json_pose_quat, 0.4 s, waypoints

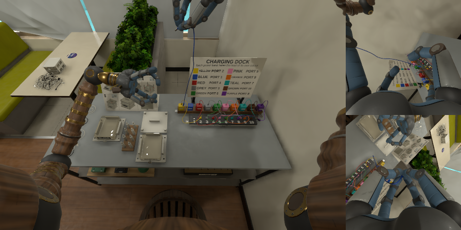R 643 -32 692, 23 47 -85, 95 7 29, 8, tips 0 -16 178, 9 -1 178, 1 12 179, -17 -1 179. L 557 64 457, -15 -98 -16, -93 19 -31, 40, tips 0 30 163, 146 0 158, 0 -30 163, -146 0 158. Base. Head 0 54. Camera 111 0 886, 58 0 -81, 0 -100 0
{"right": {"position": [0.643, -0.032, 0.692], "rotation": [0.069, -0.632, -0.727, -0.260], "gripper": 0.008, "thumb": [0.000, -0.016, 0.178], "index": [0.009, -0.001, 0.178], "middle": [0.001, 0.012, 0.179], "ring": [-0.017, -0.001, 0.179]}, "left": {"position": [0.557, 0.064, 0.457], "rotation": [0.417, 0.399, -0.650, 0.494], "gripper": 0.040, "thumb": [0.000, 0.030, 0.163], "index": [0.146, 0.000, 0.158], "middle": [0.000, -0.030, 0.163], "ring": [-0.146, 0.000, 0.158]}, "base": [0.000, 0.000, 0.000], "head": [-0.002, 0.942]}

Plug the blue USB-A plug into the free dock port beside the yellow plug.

{"right": {"position": [0.657, -0.047, 0.694], "rotation": [0.008, -0.797, -0.559, -0.227], "gripper": 0.000, "thumb": [0.000, -0.013, 0.177], "index": [0.005, 0.000, 0.176], "middle": [0.000, 0.006, 0.176], "ring": [-0.012, 0.000, 0.176]}, "left": {"position": [0.571, 0.054, 0.340], "rotation": [0.505, 0.357, -0.571, 0.540], "index": [0.145, 0.000, 0.158], "ring": [-0.145, 0.000, 0.158]}, "base": [0.000, 0.000, -0.001], "head": [-0.001, 0.943]}
